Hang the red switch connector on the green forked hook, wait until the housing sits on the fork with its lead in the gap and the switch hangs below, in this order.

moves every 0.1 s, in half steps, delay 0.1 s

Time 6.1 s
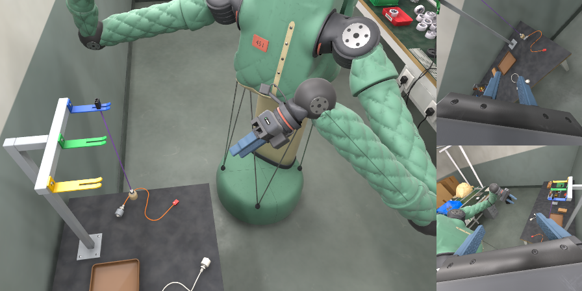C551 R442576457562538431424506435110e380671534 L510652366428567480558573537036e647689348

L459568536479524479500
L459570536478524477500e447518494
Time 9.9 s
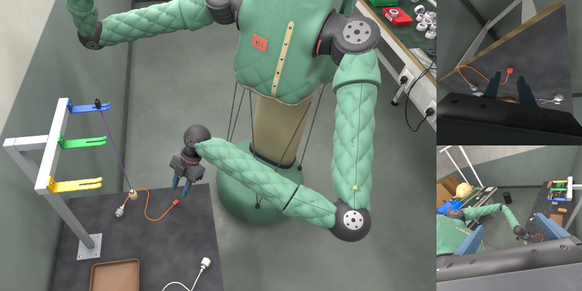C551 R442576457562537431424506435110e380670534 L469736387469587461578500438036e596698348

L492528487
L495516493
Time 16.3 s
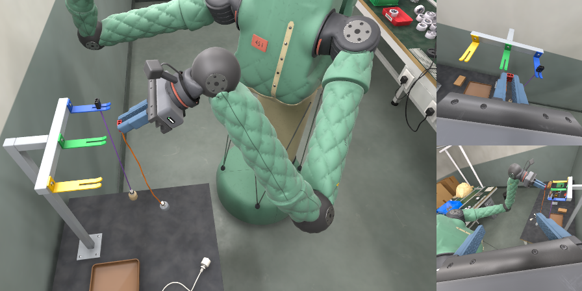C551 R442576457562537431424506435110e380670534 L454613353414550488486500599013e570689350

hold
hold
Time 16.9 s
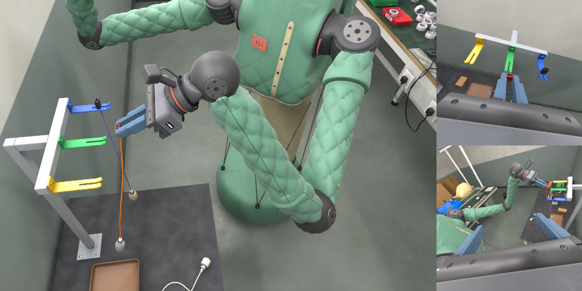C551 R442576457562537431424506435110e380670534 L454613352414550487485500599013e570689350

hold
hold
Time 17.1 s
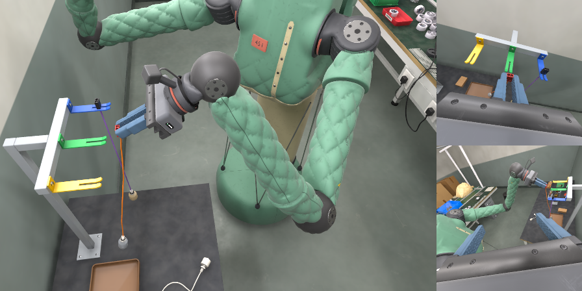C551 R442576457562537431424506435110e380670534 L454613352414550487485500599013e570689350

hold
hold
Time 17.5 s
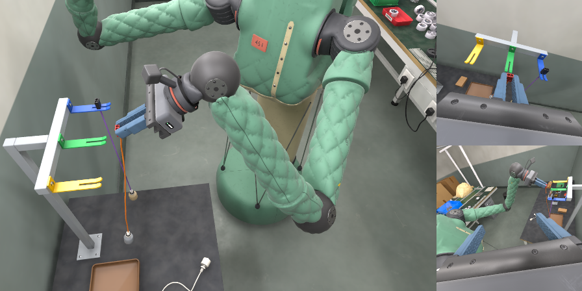C551 R442576457562537431424506435110e380670534 L454613352414550487485500599013e570689350

hold
hold
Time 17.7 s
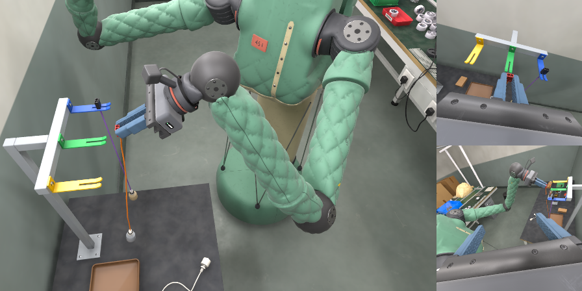C551 R442576457562537431424506435110e380670534 L454613352414550487485500599013e570689350

hold
hold
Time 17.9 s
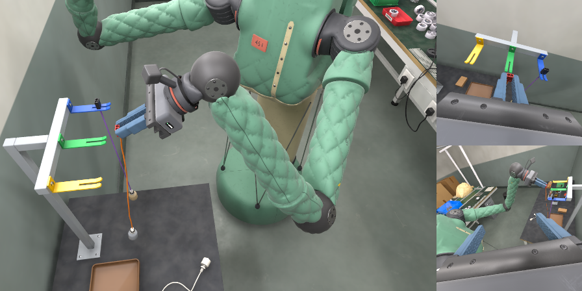C551 R442576457562537431424506435110e380670534 L454613352414550487485500599013e570689350

hold
hold
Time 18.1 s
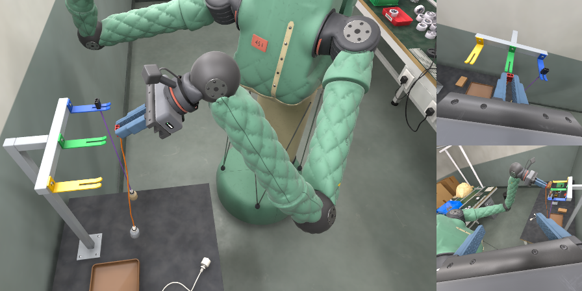C551 R442576457562537431424506435110e380670534 L454613352414550487485500599013e570689350

hold
hold
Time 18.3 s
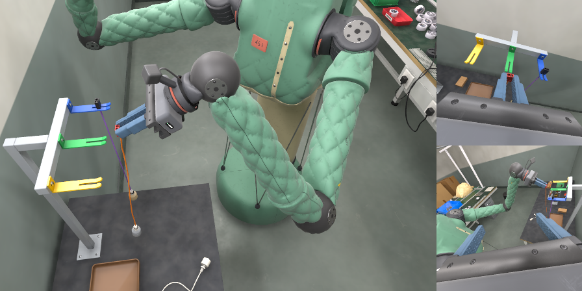C551 R442576457562537431424506435110e380670534 L454613352414550487485500599013e570689350

hold
hold
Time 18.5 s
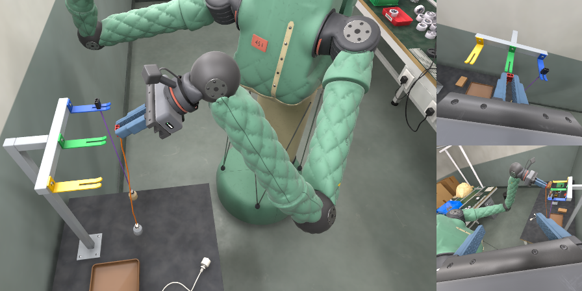C551 R442576457562537431424506435110e380670534 L454613352414550487485500599013e570689350

hold
hold
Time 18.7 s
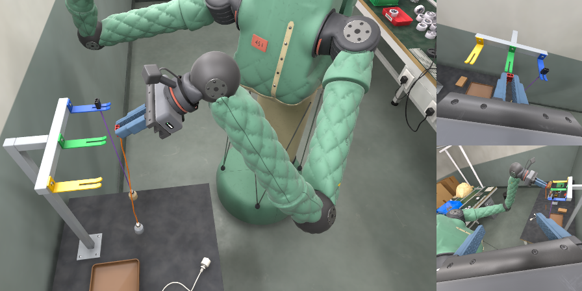C551 R442576457562537431424506435110e380670534 L454613352414550487485500599013e570689350

hold
hold
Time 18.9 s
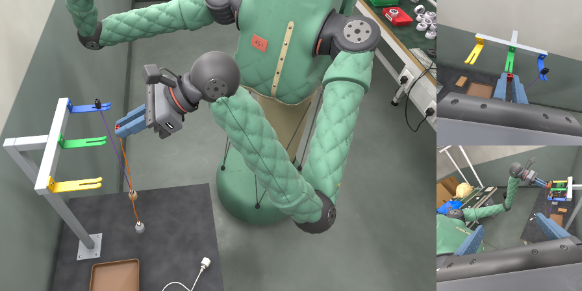C551 R442576457562537431424506435110e380670534 L454613352414550487485500599013e570689350

hold
hold
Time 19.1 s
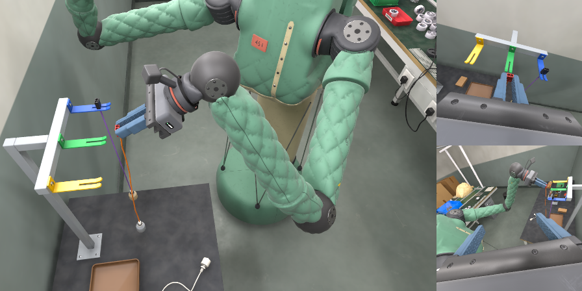C551 R442576457562537431424506435110e380670534 L454613352414550487485500599013e570689350

hold
hold
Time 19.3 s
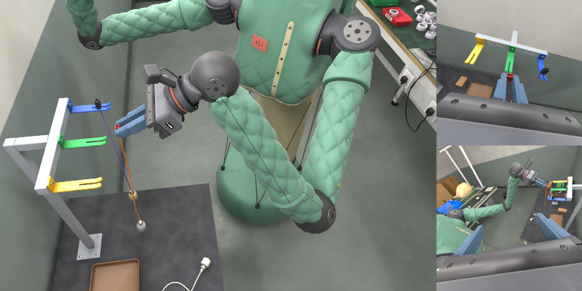C551 R442576457562537431424506435110e380670534 L454613352414550487485500599013e570689350

hold
hold
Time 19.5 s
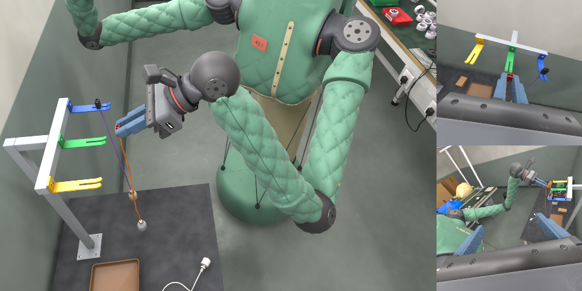C551 R442576457562537431424506435110e380670534 L454613352414550487485500599013e570689350

hold
hold
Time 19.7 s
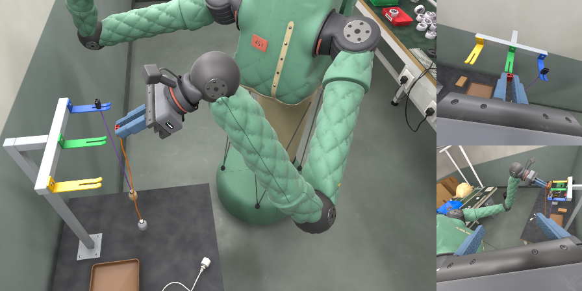C551 R442576457562537431424506435110e380670534 L454613352414550487485500599013e570689350

hold
hold
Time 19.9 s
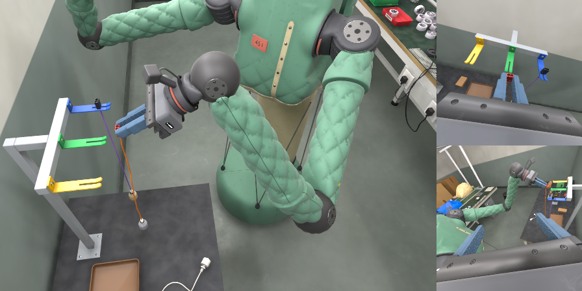C551 R442576457562537431424506435110e380670534 L454613352414550487485500599013e570689350

hold
hold
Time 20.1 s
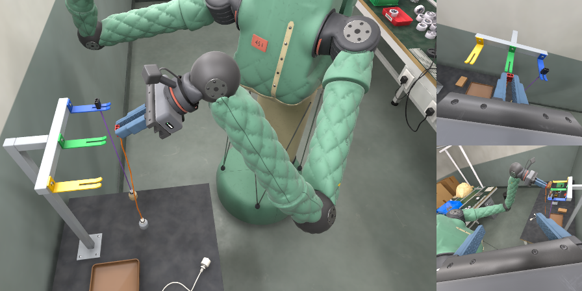C551 R442576457562537431424506435110e380670534 L454613352414550487485500599013e570689350

hold
hold
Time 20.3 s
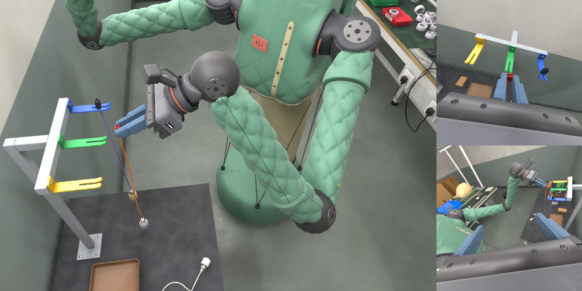C551 R442576457562537431424506435110e380670534 L454613352414550487485500599013e570689350

hold
hold
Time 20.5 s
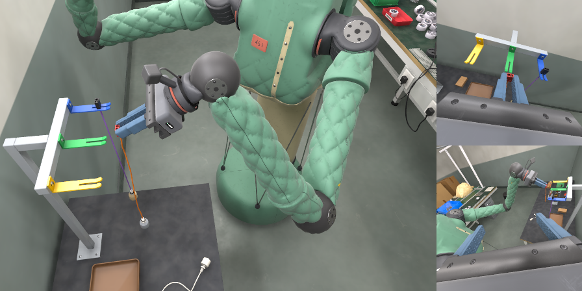C551 R442576457562537431424506435110e380670534 L454613352414550487485500599013e570689350

hold
hold
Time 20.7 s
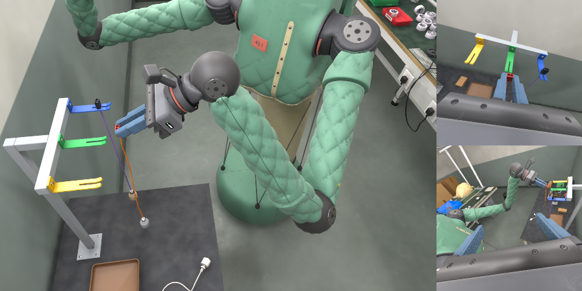C551 R442576457562537431424506435110e380670534 L454613352414550487485500599013e570689350

hold
hold
hold
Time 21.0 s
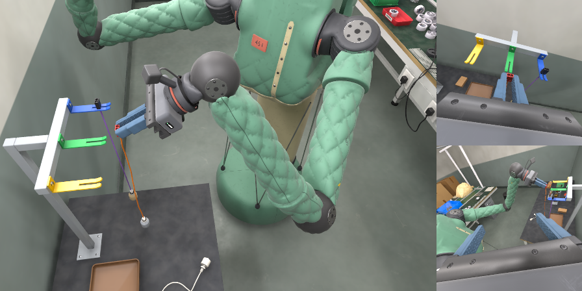C551 R442576457562537431424506435110e380670534 L454613352414550487485500599013e570689350

hold
hold
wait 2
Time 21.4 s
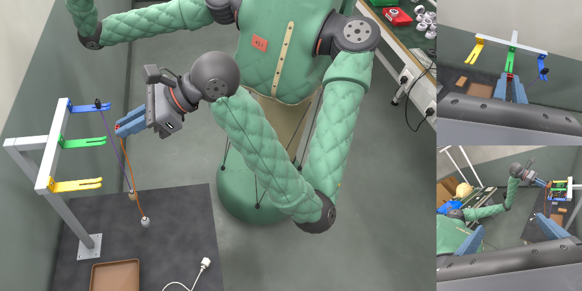C551 R442576457562537431424506435110e380670534 L454613352414550487485500599013e570689350

hold
L500498500500502502500
L496498499
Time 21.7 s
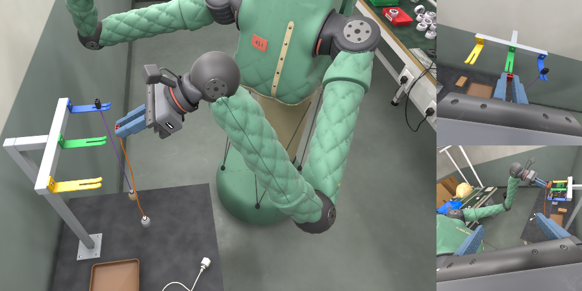C551 R442576457562537431424506435110e380670534 L454613352414550488486500599013e570689350

L489500496499502504500
L485500496
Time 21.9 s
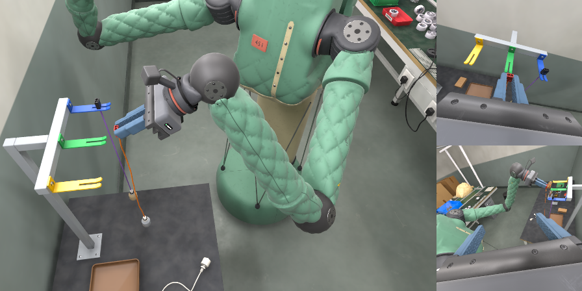C551 R442576457562537431424506435110e380670534 L453613351414549488486500599013e570690350

L483498496
L484496498500500502500
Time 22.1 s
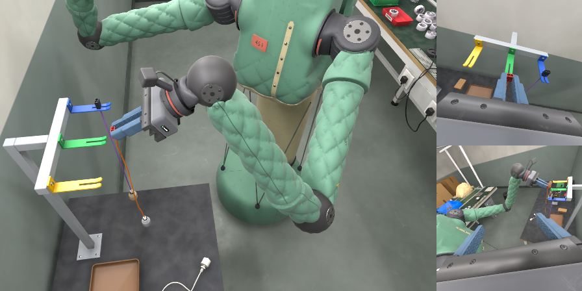C551 R442576457562537431424506435110e380670534 L451613351413548488487500599013e569690351

L484498498e479504509
L484498498
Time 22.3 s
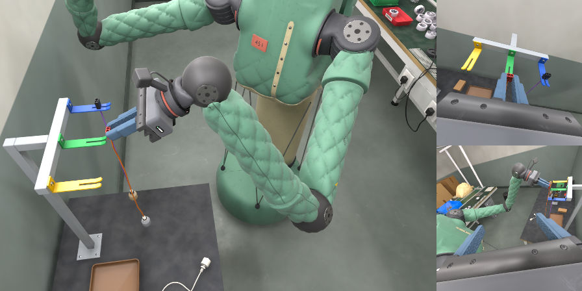C551 R442576457562537431424506435110e380670534 L449613350413548489487500599013e567690351

L484496498
L484496498
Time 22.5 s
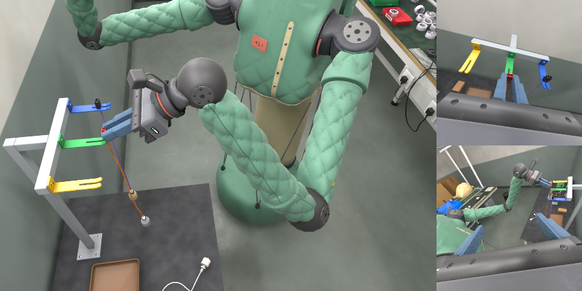C551 R442576457562537431424506435110e380670534 L446613350413548489487500599013e566690352

L484498498
L484498498
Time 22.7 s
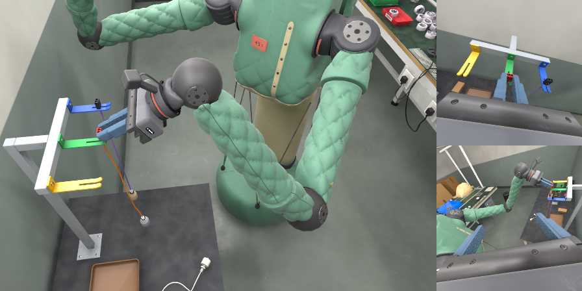C551 R442576457562537431424506435110e380670534 L444614350413548489487500599013e564689352

L486500498
L492502499
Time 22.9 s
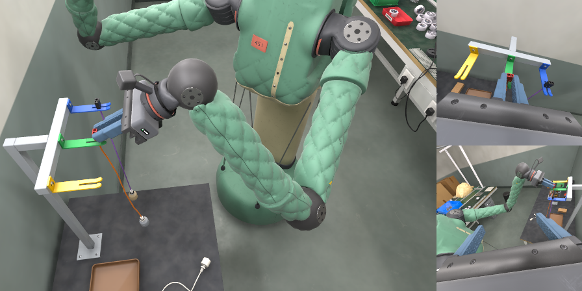C551 R442576457562537431424506435110e380670534 L442614350413548489487500599013e563689352

L498504500
L502504500
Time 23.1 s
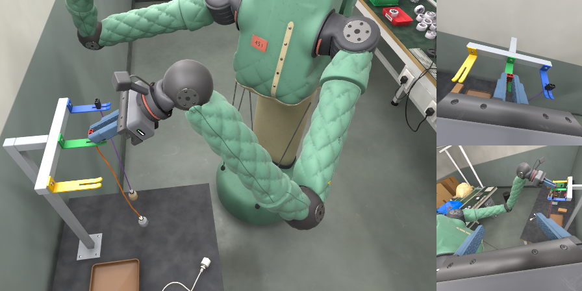C551 R442576457562537431424506435110e380670534 L441614350413548488487500599013e563689353

L504504499
L504502501
